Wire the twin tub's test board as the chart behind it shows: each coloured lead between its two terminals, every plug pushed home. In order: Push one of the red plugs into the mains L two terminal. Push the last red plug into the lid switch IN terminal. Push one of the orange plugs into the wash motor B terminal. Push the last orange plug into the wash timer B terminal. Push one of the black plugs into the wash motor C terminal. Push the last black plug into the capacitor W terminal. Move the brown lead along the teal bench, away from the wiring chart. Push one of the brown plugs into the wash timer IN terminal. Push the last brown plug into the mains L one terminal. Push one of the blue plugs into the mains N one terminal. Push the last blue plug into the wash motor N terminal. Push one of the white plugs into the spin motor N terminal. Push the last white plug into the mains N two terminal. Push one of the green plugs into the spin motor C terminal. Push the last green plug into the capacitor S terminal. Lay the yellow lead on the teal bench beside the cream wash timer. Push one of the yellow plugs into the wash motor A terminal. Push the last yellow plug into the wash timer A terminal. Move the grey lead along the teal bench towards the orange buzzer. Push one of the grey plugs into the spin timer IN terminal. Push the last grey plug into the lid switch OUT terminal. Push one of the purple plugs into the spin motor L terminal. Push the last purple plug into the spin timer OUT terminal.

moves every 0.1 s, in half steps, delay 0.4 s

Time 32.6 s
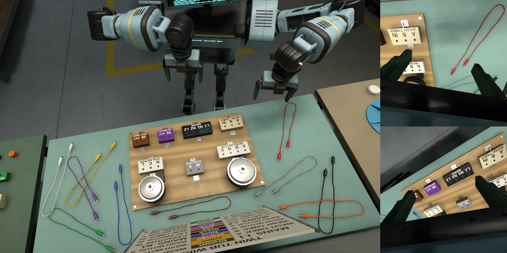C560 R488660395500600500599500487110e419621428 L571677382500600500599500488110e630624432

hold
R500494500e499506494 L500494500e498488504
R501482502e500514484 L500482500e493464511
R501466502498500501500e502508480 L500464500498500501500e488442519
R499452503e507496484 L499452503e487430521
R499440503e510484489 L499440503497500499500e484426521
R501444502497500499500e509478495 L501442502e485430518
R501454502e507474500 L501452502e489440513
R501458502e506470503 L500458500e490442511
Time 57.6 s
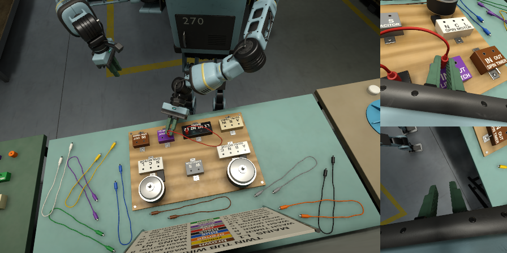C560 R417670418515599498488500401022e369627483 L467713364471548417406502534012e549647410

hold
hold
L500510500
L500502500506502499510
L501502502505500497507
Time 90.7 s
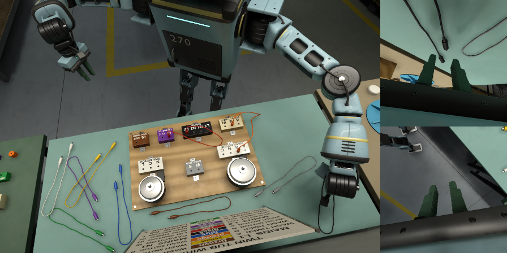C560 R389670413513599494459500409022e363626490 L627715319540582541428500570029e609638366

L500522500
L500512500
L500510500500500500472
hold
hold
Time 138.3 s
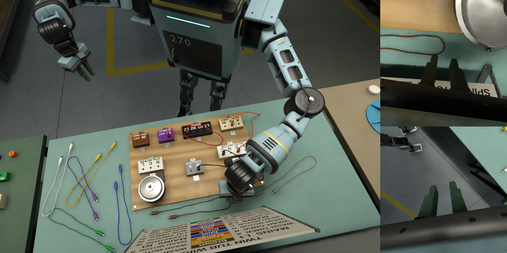C560 R389670413513599494459500409022e363626490 L530714295500599488600500501023e584650355

L502546496
L501536497500496500500
L500526500e493504500
L500518500
L500510500
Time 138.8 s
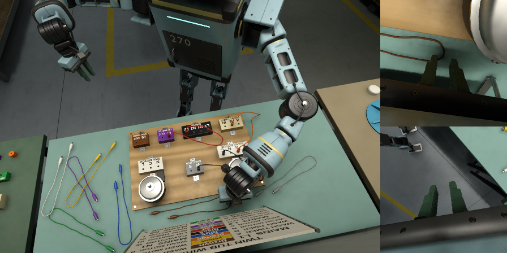C560 R389670413513599494459500409022e363626490 L530724294502599488599500512023e581654355

hold
L500510500500500500477
hold
hold
hold
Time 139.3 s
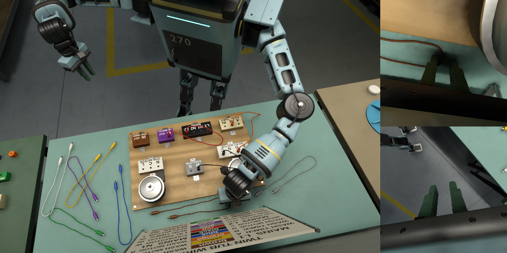C560 R389670413513599494459500409022e363626490 L530728294502599488599500513023e580656355

hold
hold
hold
hold
L498484501
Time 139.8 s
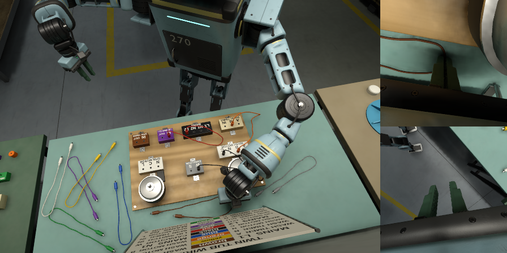C560 R389670413513599494459500409022e363626490 L530728294502599488599500513003e580656355

L498454501
L492416498497502502500
L486396499494506501500
L477382500489510502500
L469376499484514505500e517448497
L465374500480516505500e517446497
L465372500478518506500e513450499
L464374502475520505500e509456499
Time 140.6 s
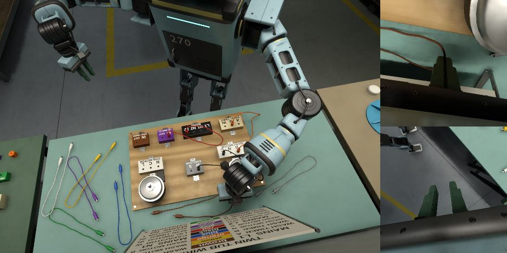C560 R389670413513599494459500409022e363626490 L528713294501599485599501511003e583650355

L466368501473520504500e507454500
L473372504473520502500e505456501
L476368507473520502500e506456503
L483364510471518503500e508454507
L490370515473516502500e508456507
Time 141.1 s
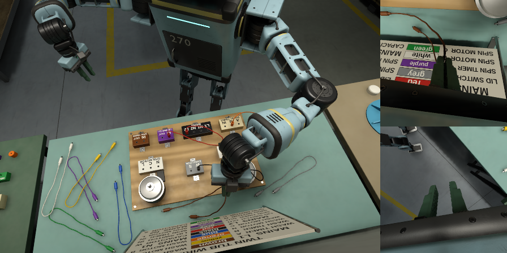C560 R389670413513599494459500409022e363626490 L519679294492594467600506494003e587637354

L496370516475516501500e508454509
L502380520481514499500e505458509
L504386519484510500500e503456510
L510412522490506499500
L529446538495506499500
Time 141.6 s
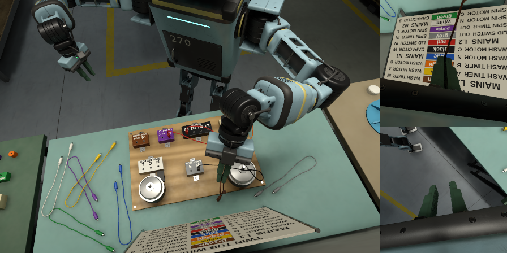C560 R389670413513599494459500409022e363626490 L514643296483582446597504476003e589624356

L551482560501508497500
L571500579504510495500
L580500590506514494500
L582502593506516494500
L581502596508516493500e582512557
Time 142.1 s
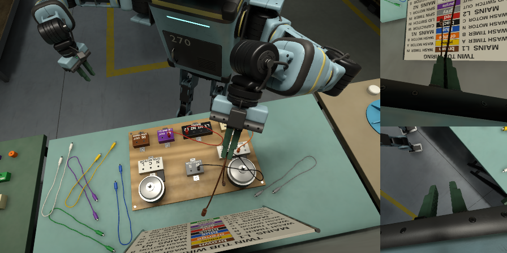C560 R388670413514599494459500409022e363626490 L517617303478575438594499467003e592615358

L581502596507518492500e579508565
L584502597507518492500e573518566
L583502595508520493500e567524567
L583500595508520493500
L584502597508522493500
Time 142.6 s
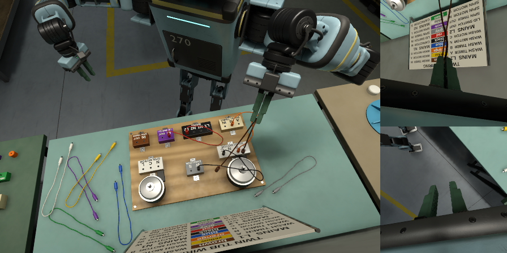C560 R389670413514599494459500409022e363626490 L537617327475578443589497455003e613619370

L584502597508522493500
L584504597508522493500
L583508595508524493500
L582522593509524495500e537554592
L578544586507524496500e531562614
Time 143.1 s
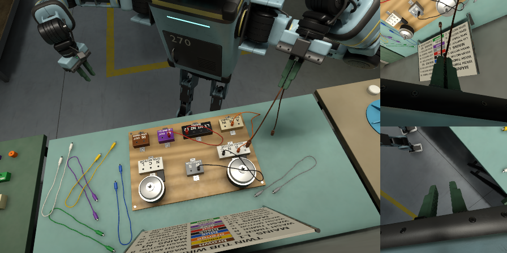C560 R389670413514599494459500409022e363626490 L559617352470583452579494439003e631625390

L564572567507524496500e525562643
L548596546507524496500e513548669
L527612519505524497500e496536648
L513618495502524496500e489534604
L510618469502524496500e488530551
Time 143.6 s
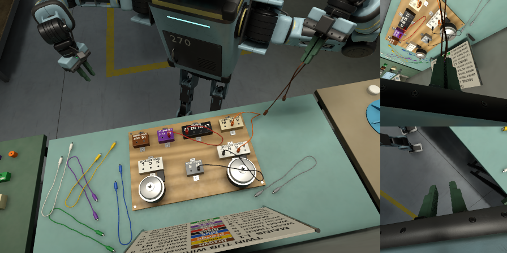C560 R389670413514599494459500409022e363626490 L581623377465586464564494423003e642638415

L510608450503522498500e495520515
L513598430503520498500e502506480
L515586415502520499500e507494452
L514574401502520499500e510486429
L515566394502518499500e507480413
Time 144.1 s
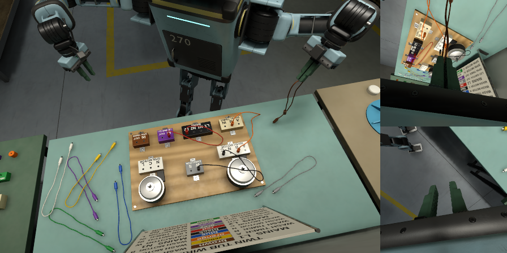C560 R389670413513599494459500409022e363626490 L588652380460589476545496411003e642648447

L515562391499516498500e502476408
L517562390499514498500e497476407
L517564390500514500500e490476404
L515566391500512500500
L515570394
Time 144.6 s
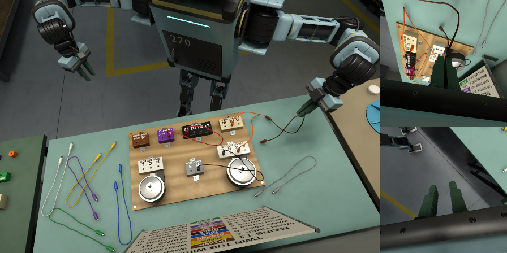C560 R389670413513599494459500409022e363626490 L592674358456589487527500404003e643647434

L513576400
L514584409499500498500
L513588416
L511586424
L507580433
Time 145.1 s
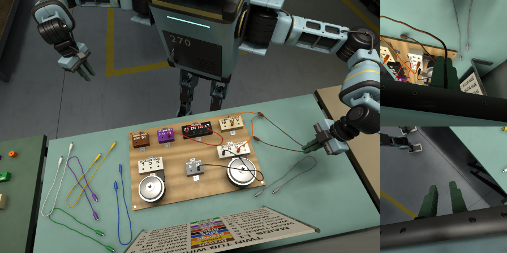C560 R389670413513599494459500409022e363626490 L596692330455589493515501401003e640640409

L505570449
L502562460
L501550469
L500540479
L498522489
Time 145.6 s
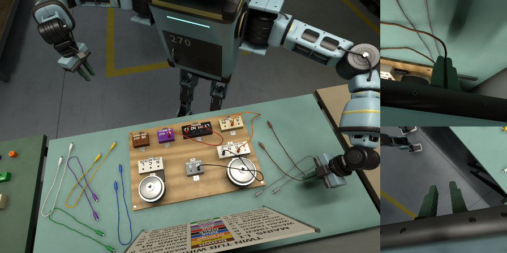C560 R389670413513599494459500409022e363626490 L600715310455589494515500401003e628636384

L498506497
hold
hold
hold
L500500500500500500516
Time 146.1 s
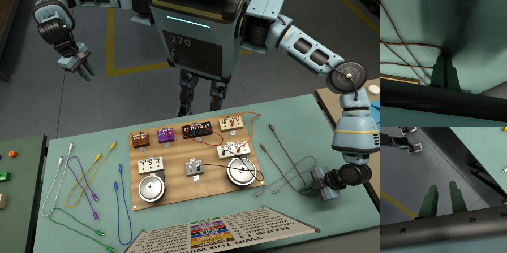C560 R389670413513599494459500409022e363626490 L601727303455589493515500401003e619641374

hold
hold
hold
L502496499
L510476501
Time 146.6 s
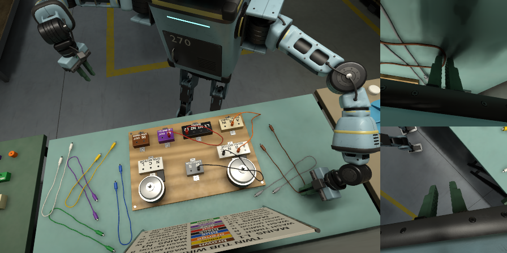C560 R389670413513599494459500409022e363626490 L601727303456589493515500401016e619641374

L518450503500500500504
L514422508500502500500
L504402514502508499500
L493390520503524498500
L481390527505542497500
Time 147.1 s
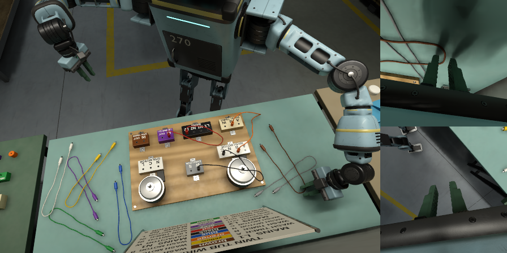C560 R389670413513599494459500409022e363626490 L602723303456589493516499401020e620640375

L466400545506556499500
L453416562507562500500
L442448580509566504500
L434478589509568508500
L433504592512566512500
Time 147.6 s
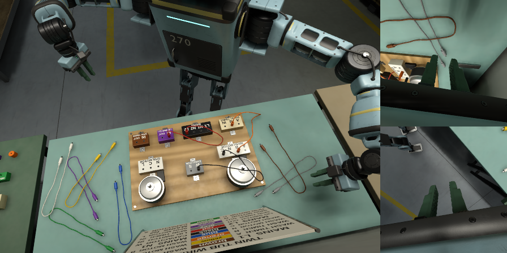C560 R389670413513599494459500409022e363626490 L601697309457590504494501400023e626634382

L433526592513566514500
L441552581513560518500
L450572569513554518500
L464578549510542517500e476506470
L474574536508530514500
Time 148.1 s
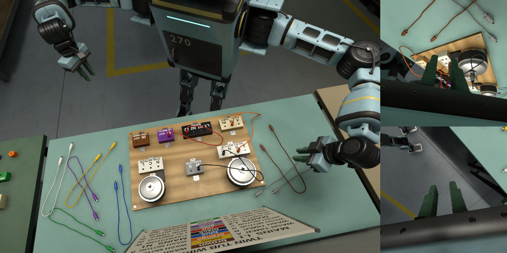C560 R389670413513599494459500409022e363626490 L585688330463586535439506421023e628632384

L484558521504516507500
L490544515501506502500
L495522507
hold
L500500500500500500500
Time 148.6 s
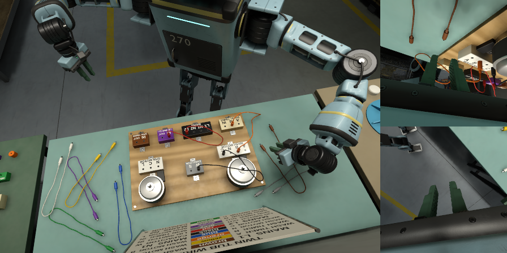C560 R389670413513599494459500409022e363626490 L575707344470578555413501451023e623635379

hold
L499502503501500502500
L495518512506500503500
L491536524513500506500
L485548530518500511500
L485552530519500512500
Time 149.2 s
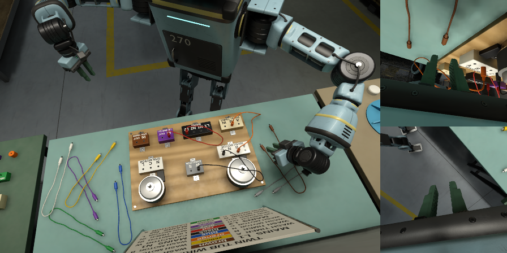C560 R389670413513599494459500409022e363626490 L574711346470578556412500453023e622636377

L490550522514500508500
L495544512506500503500
L498532504503500501500
L500522500
L500512500
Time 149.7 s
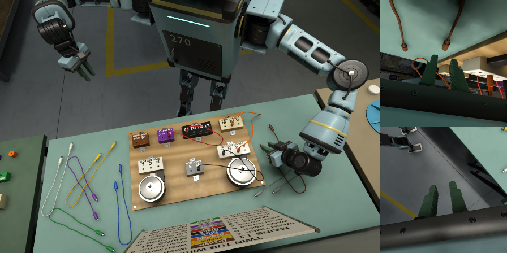C560 R389670413513599494459500409022e363626490 L571720351465568564412500453023e618640374

L502508499497500499477
hold
hold
hold
L497508499
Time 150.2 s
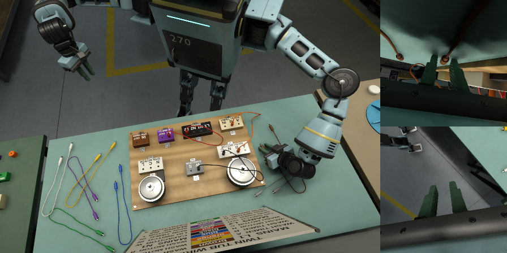C560 R389670413513599494459500409022e363626490 L570727353464565567412500453023e615644371

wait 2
L493482500
L489454502498498497500
L486422504494496478500
L484406505492492458500
L484402505487488445500
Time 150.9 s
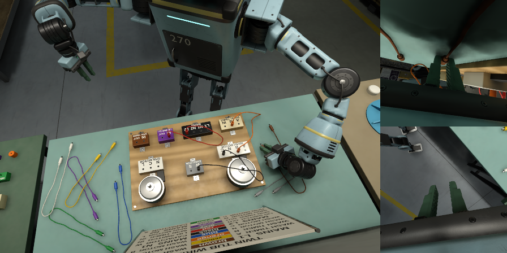C560 R389670413513599494459500409022e363626490 L571727353464565567412500453012e615644371

L486412504484486440500e508460507
L481420504478482439500e494462494
L474428506475480441500
L462436510472480444500
L452452517471480445500
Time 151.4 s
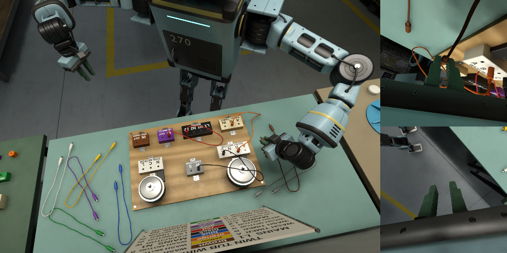C560 R389670413513599494459500409022e363626490 L567708354479577560417519447012e622636377

L442468520465478448500
L434480522462478450500e411456438
L430496522459478454500e388456435
L428506523456478456500e370464439
L426518524452478461500e351476448
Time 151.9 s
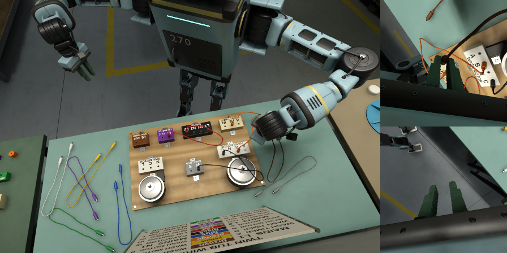C560 R389670413513599494459500409022e363626490 L559690356517590539446542427012e616627371

L426532524452480465500
L432542523458484471500
L444544519465488479500
L458540515479492487500
L471532510491498496500
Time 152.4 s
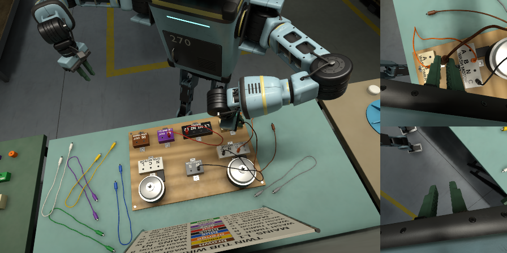C560 R389670413513599494459500409022e363626490 L540689362551586510478524405012e585617355

L486518504498500501500
hold
hold
L501500502
hold
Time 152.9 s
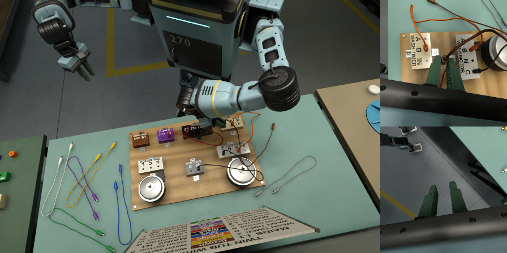C560 R388670413513599494459500409022e363626490 L526699367565575493489500401012e555622351

L500500500
hold
L504502507
L513510527499500498500
L521522541498500497500
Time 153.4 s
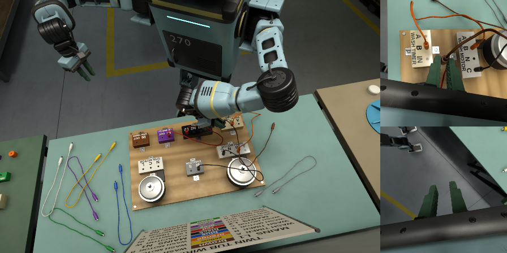C560 R389670413513599494459500409022e363626490 L526700367565576493489500401012e555622351

L519536540498500497500e484520500
L513544527e483526498
L505542513e487528498
L502536503502500499500e490526499
L499526498
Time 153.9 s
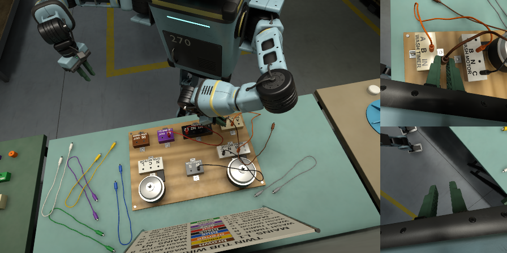C560 R389670413513599494459500409022e363626490 L528702372566575493489500401012e555624351

L500522500
L500520500
L500518500
hold
hold
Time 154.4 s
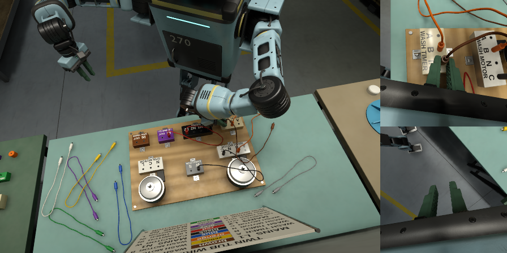C560 R389670413513599494459500409022e363626490 L530712375567574493490500401012e551630351

hold
L500512500
L500518500
L500522500
L500520500
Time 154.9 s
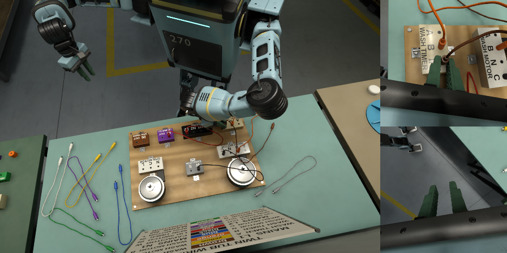C560 R389670413513599494459500409022e363626490 L530715375567574492489499401012e550632351

L500518500
hold
hold
L500518500
L500516500
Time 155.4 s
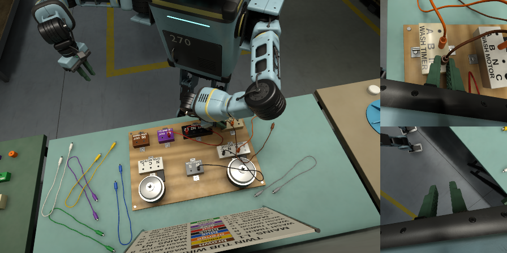C560 R389670413513599494459500409022e363626490 L530717375568573492489499401012e549634351

L500510500
L500502500501500506510
L500500500500500504507
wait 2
L497496502
L481478504
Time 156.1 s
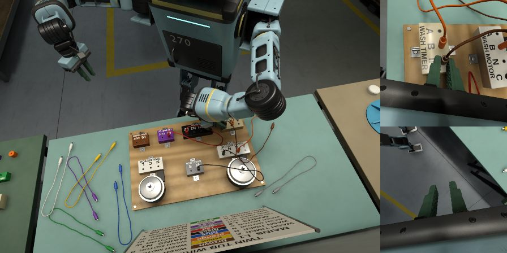C560 R389671413513599494459500409022e363626490 L530717375567573492489500401016e550634351

L465454504
L458424504
L465404504504502500504e492438507
L503400501520512502500
L545412497537526504500e580434502
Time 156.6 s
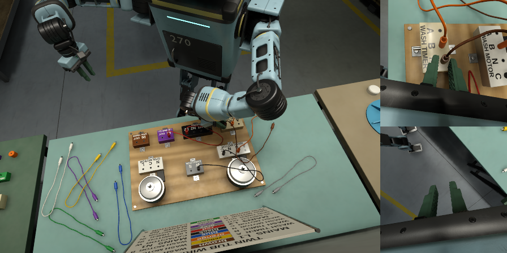C560 R389670413513599494459500409022e363626490 L528715376567574492489499401019e549633351

L571440495549536509500e609448504
L578468494555540512500e622478507
L578486494556544513500
L573494494553544515500
L571498495552546518500
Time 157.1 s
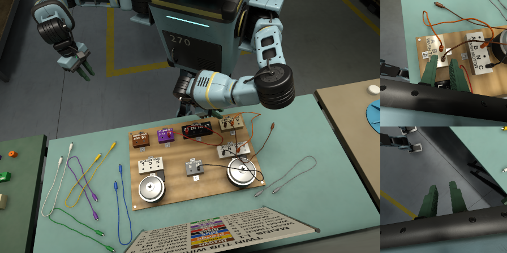C560 R388670413514599494459500409022e363626490 L526691376564576496480513403023e555617352

L570502496551548519500
L567502496550548522500
L566502494548548523500
L566506494546548527500
L565510497545548529500
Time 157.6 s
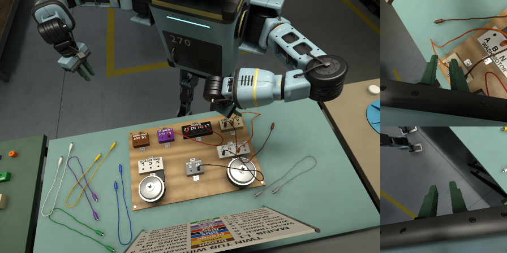C560 R389670413514599494459500409022e363626490 L546687375555583513441549435023e589618356

L567520496541548531500
L564532495540548532500
L558546496539550535500
L551556496536548534500
L542564496531542533500
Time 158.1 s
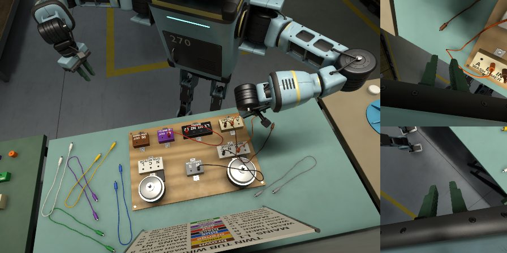C560 R389670413513599494459500409022e363626490 L564688374543585529412547491023e615626371

L534564499524536530500
L527558498516524519500
L520544498506510510500
L509524499
hold
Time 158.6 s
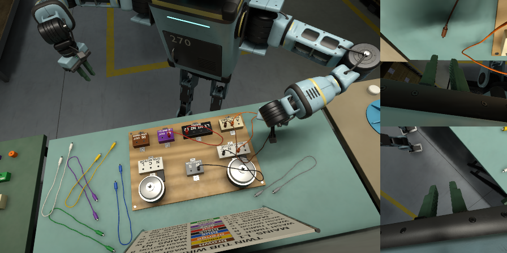C560 R389670413513599494459500409022e363626490 L579701373531585543410512541023e628634384

hold
hold
L505520509507496496500
L511540519512492493500
L515552526517488490500
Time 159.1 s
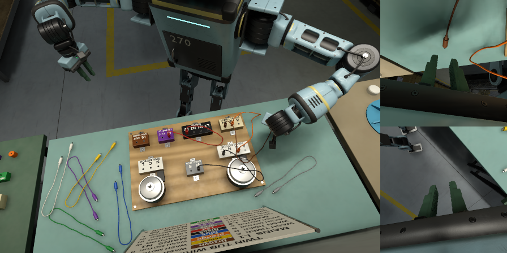C560 R389670413513599494459500409022e363626490 L583710373527585546414500551023e629636386

L515554526519486489500
L509552520514488492500
L504544511507494496500
L502532503
L501522502
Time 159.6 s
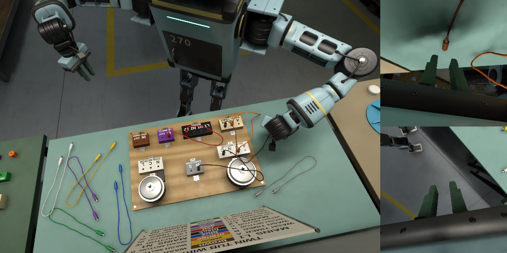C560 R389670413513599494459500409022e363626490 L585717376528579554411500546023e627637383

L500512500
hold
L500508500498500501477
hold
hold
